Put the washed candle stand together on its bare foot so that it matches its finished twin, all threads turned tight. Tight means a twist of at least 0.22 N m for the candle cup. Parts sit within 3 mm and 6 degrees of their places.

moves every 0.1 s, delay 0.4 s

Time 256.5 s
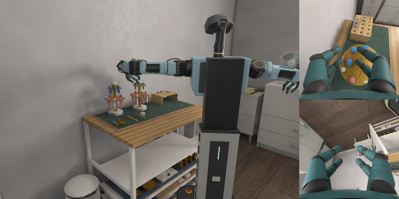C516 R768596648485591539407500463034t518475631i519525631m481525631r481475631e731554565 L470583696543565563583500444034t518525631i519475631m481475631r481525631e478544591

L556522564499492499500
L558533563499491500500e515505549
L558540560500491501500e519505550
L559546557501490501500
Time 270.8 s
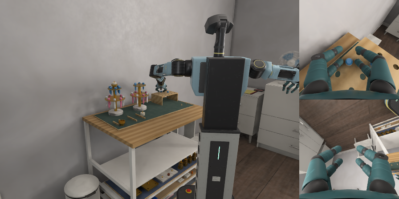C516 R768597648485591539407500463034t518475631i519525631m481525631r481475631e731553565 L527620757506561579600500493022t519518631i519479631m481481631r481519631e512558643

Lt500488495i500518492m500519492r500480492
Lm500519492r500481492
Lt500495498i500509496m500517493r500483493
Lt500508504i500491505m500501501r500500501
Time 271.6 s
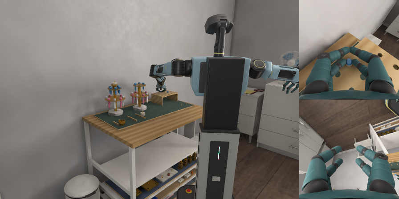C516 R768597648485591539407500463034t518475631i519525631m481525631r481475631e731553565 L527619757506561579600500493000t519508628i519494627m481485631r481515631e512558643

L499499499r500497499
L499492499r500496499e499494500
L499482499e496488500
L499468498m500504499
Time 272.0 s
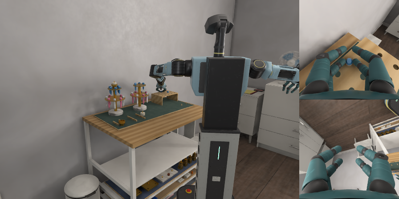C516 R768597648485591539407500463034t518475631i519525631m481525631r481475631e731553565 L527619757506561579600500493012t518515631i519486631m481484632r481517632e512558643

L500457498r500495498
L499450497
L497448494m500505498
L488449480499499499500r500495498
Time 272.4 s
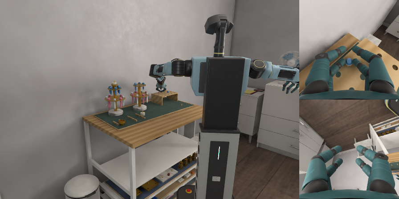C516 R768597648485591539407500463034t518475631i519525631m481525631r481475631e731553565 L527617757505561579600500493013t518515631i519486631m481484632r481516632e510556642

L479451464498499497500e460477468
L469454447497498496500m500506498e452478453
Re500502502 L462457435497497496500e449483442
L460461428498496497500r500494498e453489434
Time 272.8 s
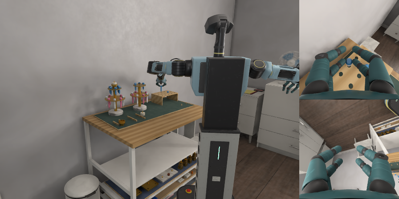C516 R768597648485591539407500463034t518475631i519525631m481525631r481475631e731553565 L527602756505561579600500493013t518515631i519486631m481484632r481516632e505549639

L459463426498495497500
L460465424499493498500m500507498
L460467424499492499500
L460470422500491500500
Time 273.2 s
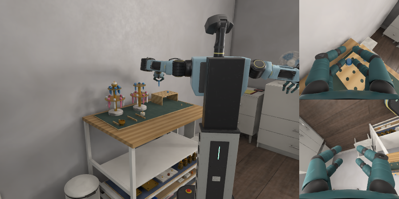C516 R768596648485591539407500463034t518475631i519525631m481525631r481475631e731554565 L516586738505563578600496497013t518515631i519486631m481484631r481516631e489543623

L459474422500490501500r500493497
L457481426500489503500m500507497
L457489432500489504500e501516432
L462497447500490504500m500508497
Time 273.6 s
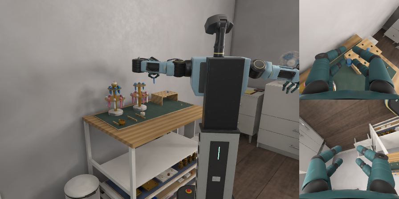C516 R768596648485591539407500463034t518475631i519525631m481525631r481475631e731554565 L505577718501563578600495503013t518515631i519486631m481484631r481516631e479544599

L470502462500493504500
L481504478r500492498
hold
hold
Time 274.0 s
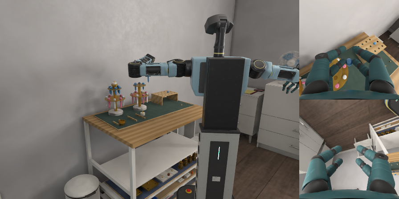C516 R768596648485591539407500463034t518475631i519525631m481525631r481475631e731554566 L491571693489562578599498516013t518515631i519486631m481484631r481516631e478548577

Lm500509497
hold
Lr500491497
L499500499
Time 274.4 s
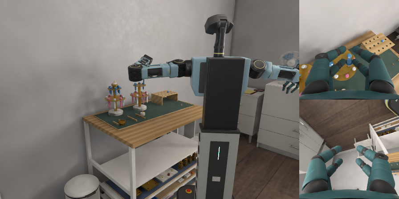C516 R768596648485591539407500463034t518475631i519525631m481525631r481475631e731554566 L486572688485561577598500519013t518515631i519486631m481484631r481516631e479550572

L499504499501499499500
L499509500
L499513499m500509497
L499514499r500490497
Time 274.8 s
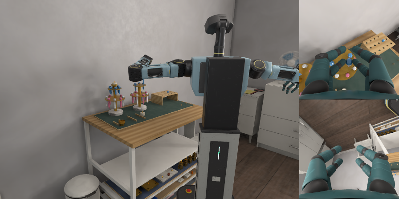C516 R768596648485591539407500463034t518475631i519525631m481525631r481475631e731554566 L486572688485562577598500519013t518515631i519486631m481485631r481516631e479550572

L499514499m500510498
L500514499
L500515499m500510497
L500516499
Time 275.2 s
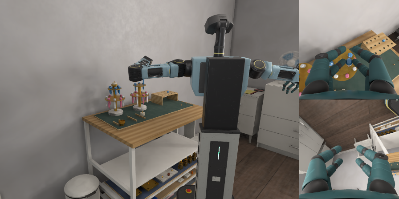C516 R768597648485591539407500463034t518475631i519525631m481525631r481475631e731554566 L486575688484561578598499520013t518515631i519486631m481484631r481516631e479550571

L499517498m500510496r500490496
L499518498
L499517499m500510496r500489496
L500516499t500505499i500494500m500505496r500495496
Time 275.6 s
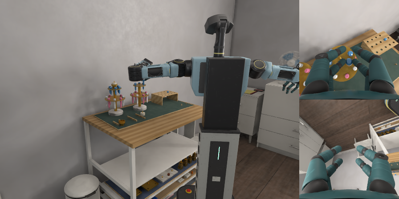C516 R768597648485591539407500463034t518475631i519525631m481525631r481475631e731554566 L486580688484561578598499520013t518515631i519486631m481485632r481516632e479550571

L500511499t500510500i500489500m500498497r500501497
Li500490500m500497497r500503497
Lm500496498r500504498
Lm500495499r500505500
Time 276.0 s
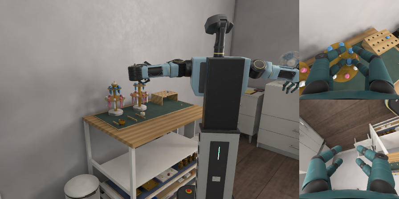C516 R768596648485591539407500463034t518475631i519525631m481525631r481475631e731554566 L486585688484561578598499520014t518516631i519485631m481484631r481516631e479550571

Lt500501500m500494502r500506502
Lm500495502r500506502
Lm500496502r500504502
hold
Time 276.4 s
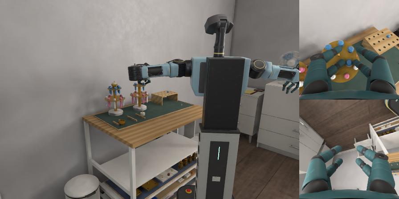C516 R768597648485591539407500463034t518475631i519525631m481525631r481475631e731554566 L486587688484561578598499520033t519524631i519475631m481480629r481519629e479550571

hold
L500494496
L502487495500501500500
L509481499500502500500
L518479508500503500500
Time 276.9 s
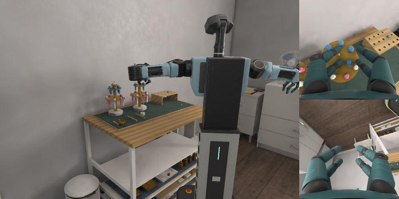C516 R768597648485591539407500463034t518475631i519525631m481525631r481475631e731554566 L486587688484561578598499520034t519525631i519475631m481475631r481525631e479550571

L532485526499506500500
L544494544498508500500
L551508558497509499500
L554519565497510499500
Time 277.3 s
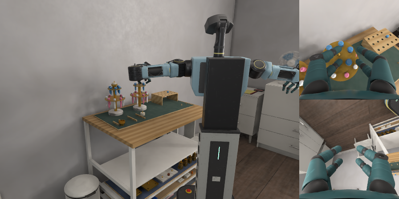C516 R768596648485591539407500463034t518475631i519525631m481525631r481475631e731554566 L487583688485561578598500519034t519525631i519475631m481475631r481525631e479549571

L554528566498509499500
L553533565499509499500e518493580
L553537563500508499500e526495578
L553540562500508499500e533499576
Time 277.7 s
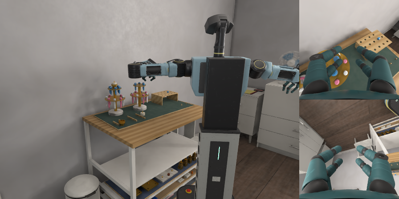C516 R768596648485591539407500463034t518475631i519525631m481525631r481475631e731554566 L500582701491563577599500511034t519525631i519475631m481475631r481525631e478546590

L554541561501507499500e541504573
L554542559502506500500e548510569
L554540556503505500500
L551538551504504500500
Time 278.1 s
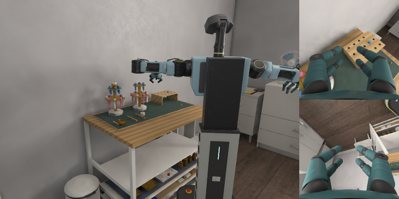C516 R768596648485591539407500463034t518475631i519525631m481525631r481475631e731553565 L517592722499565576600499502034t519525631i519475631m481475631r481525631e485544615

L542530540504503500500
L531522528504502500500
L518513515
hold
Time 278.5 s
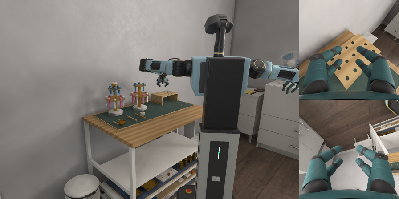C516 R768597649485591539407500463034t518475631i519525631m481525631r481475631e731554565 L536606743505564577600499495034t519525631i519475631m481475631r481525631e500547635

hold
hold
hold
L498504502
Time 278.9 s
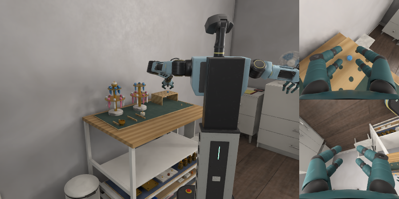C516 R768597648485591539407500463034t518475631i519525631m481525631r481475631e731554565 L544612750506562578600499493034t519525631i519475631m481475631r481525631e509552642

L498509504
L497515507500500501500
L497518508
L498518508
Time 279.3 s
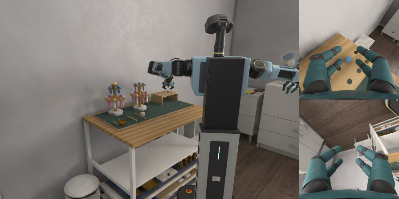C516 R768597648485591539407500463034t518475631i519525631m481525631r481475631e731554565 L544612750506561579600499493034t519525631i519475631m481475631r481525631e509552642

L499515506
L499510504
hold
hold
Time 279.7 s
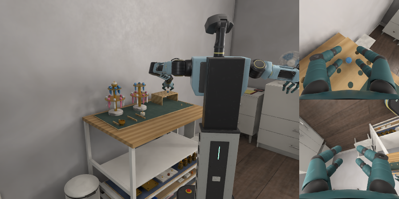C516 R768597648485591539407500463034t518475631i519525631m481525631r481475631e731554565 L543616753506562579600500493034t518525631i519475631m481475631r481525631e513555644

Lt500494500i500506500m500505500r500494500
Li500510500m500510500r500490500
Lt500494500i500510500r500495500
Lt500494500i500505500m500505500r500495500
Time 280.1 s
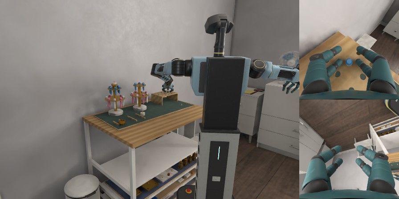C516 R768597648485591539407500463034t518475631i519525631m481525631r481475631e731554565 L543620754505561579600500493034t519525631i519475631m481475631r481525631e515557645

Lt500498500i500501500m500501500
Lt500494498i500508497m500508497r500490497
Lt500490496i500515494m500516494r500483494
Lt500488495i500518492m500519492r500481492
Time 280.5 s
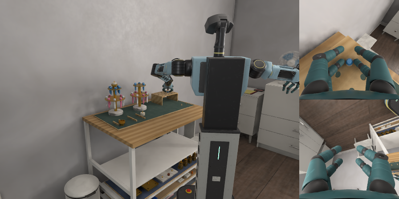C516 R768597648485591539407500463034t518475631i519525631m481525631r481475631e731554565 L543620754505561579600500493019t518519631i519483631m481483631r481518631e515557645

Lt500493497i500511495m500516493r500483493
Lt500506503i500490504m500500501r500499500
hold
Lm500501501
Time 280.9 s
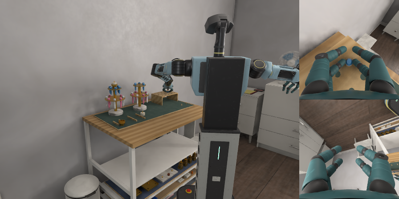C516 R768597648485591539407500463034t518475631i519525631m481525631r481475631e731554565 L543620754505561579600500493002t519510629i519492628m481485630r481515631e515557645

Li500495502r500498500
Lm500503500
L499499499r500497500
L499493499m500503499
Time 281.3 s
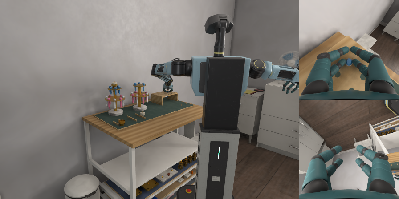C516 R768597648485591539407500463034t518475631i519525631m481525631r481475631e731554565 L543620754505561579600500493009t518513631i519488630m481483631r481516631e515557645

L499484499m500503499r500496499e497489501
L499470499
L499459499m500504498r500495498
L498453498
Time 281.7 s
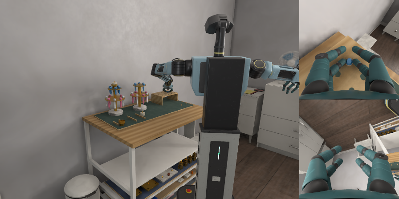C516 R768597648485591539407500463034t518475631i519525631m481525631r481475631e731554565 L543619754505562579600500493013t518514631i519485631m481484632r481517632e515557645

L497450496r500495498
L486451488499500499500m500505498e478475488
L474452478499499499500r500495498e468476477
L460455466499498498500e458476466
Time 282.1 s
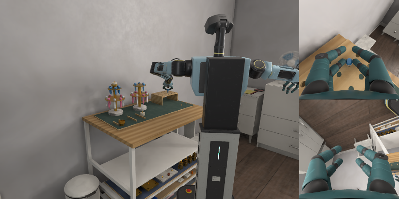C516 R768597648485591539407500463034t518475631i519525631m481525631r481475631e731554565 L544611754505561579600500493013t518514631i519485631m481484632r481516632e512551644

L449458456499498498500m500506498r500494498
L444460450499497498500
L441461447499496499500
L441462446500495499500
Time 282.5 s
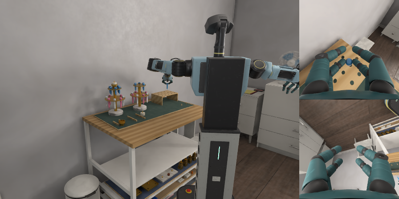C516 R768597649485591539407500463034t518475631i519525631m481525631r481475631e731554565 L539596751505562579600500494013t518514631i519485631m481484631r481516631e503543638

L442463445501495500500m500507498
L442465444501494500500r500493498
L443466442502494501500
L443470440502493501500m500507498
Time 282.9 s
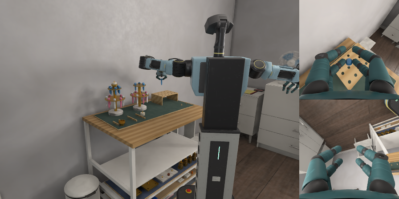C516 R768596648485591539407500463034t518475631i519525631m481525631r481475631e731554565 L522583736503562578600498497013t518514631i519485631m481484631r481516631e488540621

L443474438501492502500
L444481435501491502500m500508498e494522432
L446490433500491502500r500492498e500525435
L452502434499492501500
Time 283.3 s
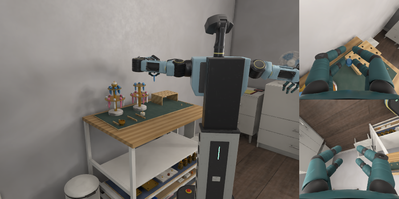C516 R768596648485591539407500463034t518475631i519525631m481525631r481475631e731554565 L503571717498560580600498504013t518514631i519485631m481484631r481516631e479543600

L459512438497492500500r500492497
L469517450m500508497
L479517464497495499500r500492497
L488512479m500509497r500492497
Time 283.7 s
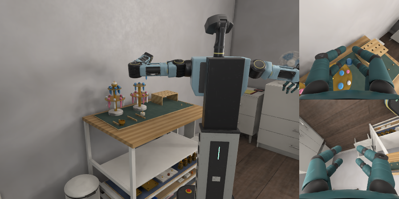C516 R768596648485591539407500463034t518475631i519525631m481525631r481475631e731554566 L488566699490559580599500512013t518514631i519485631m481484632r481516632e478550579

Lr500491497
hold
hold
hold
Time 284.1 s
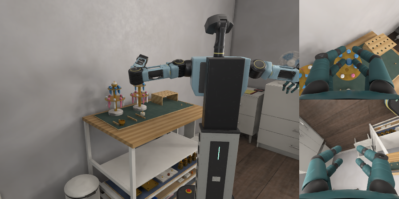C516 R768596648485591539407500463034t518475631i519525631m481525631r481475631e731554566 L479571684486561578598500518013t518514631i519485631m481484632r481516631e481555566

Lm500509496
L500500499
L501504498500500501500m500510496r500490496
L502508498
L502512498
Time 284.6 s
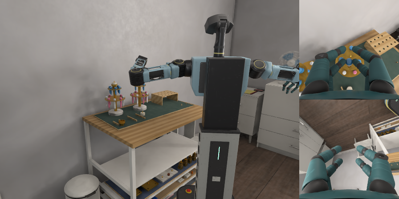C516 R768596648485591539407500463034t518475631i519525631m481525631r481475631e731554566 L478572683485562577598500519013t518514631i519485631m481485632r481516631e481555566

L501513499500500501500
L500514499
L499514499
L499516499r500489496
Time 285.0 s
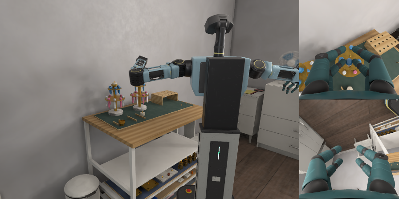C516 R768596648485591539407500463034t518475631i519525631m481525631r481475631e731554566 L478574683485562577598500519013t518514631i519485631m481485631r481515631e481555565

L499516498
L499517499m500511496
L500517498e501503498
L500517499e501504499
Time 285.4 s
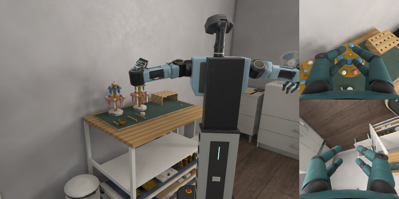C516 R768596648485591539407500463034t518475631i519525631m481525631r481475631e731554566 L478578683484561577598501519013t518514631i519485631m481485631r481515631e481555564

L500516499t500506500i500494500m500505497r500495496
Lt500511500i500490500m500499498r500501497
L499506499i500490500m500497498r500503497
Lm500496498r500504498
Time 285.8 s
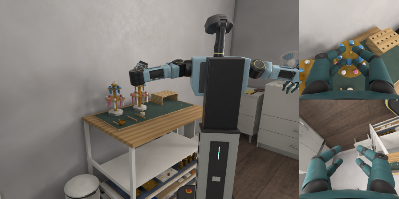C516 R768597648485591539407500463034t518475631i519525631m481525631r481475631e731554566 L478584682484562577598501519013t518514631i519485631m481485631r481515631e482555564

Li500497500m500495499r500505500
Lm500494501r500506502
Lm500494502r500505502
Lr500504502
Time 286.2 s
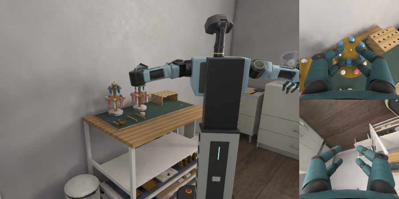C516 R768596648485591539407500463034t518475631i519525631m481525631r481475631e731554566 L478587683484561577598501519031t519524631i519477631m481483630r481518629e482556564

L500500499
hold
hold
hold
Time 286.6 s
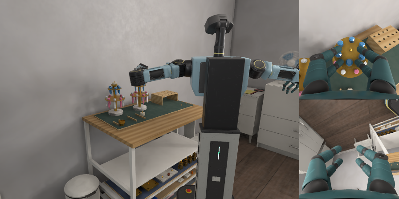C516 R768596648485591539407500463034t518475631i519525631m481525631r481475631e731554566 L478587683484562577598501519034t519525631i519475631m481476630r481524630e482556564

hold
L500495494
L501492487t500506500i500494500m500494500r500506500
L498494473496499499500t500512500i500488500m500488500r500512500
L494500459492498497500
L485515446485496495500e515501467
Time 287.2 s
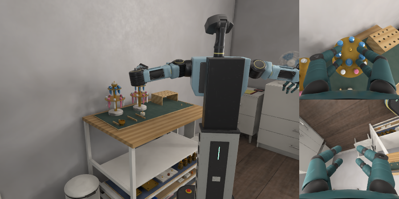C516 R768596648485591539407500463034t518475631i519525631m481525631r481475631e731554566 L478587682484562577598501519034t519525631i519475631m481475631r481525631e482556564

L478529436480494493500e517499466
L472541431476493492500e517496468
L470547430474492491500e514491474
L469549429474493491500e512490480
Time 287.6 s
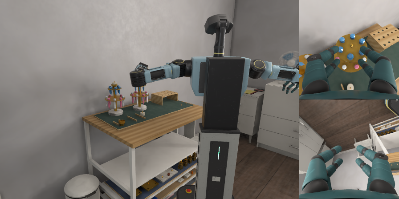C516 R768597648485591539407500463034t518475631i519525631m481525631r481475631e731554566 L478586674484565574598501520054t518536631i519466631m481466631r481534631e485556556

L469550429474493491500e510490483
L469550427474493491500e508490487
L470549426474493491500e506491490
L471548425475493491500
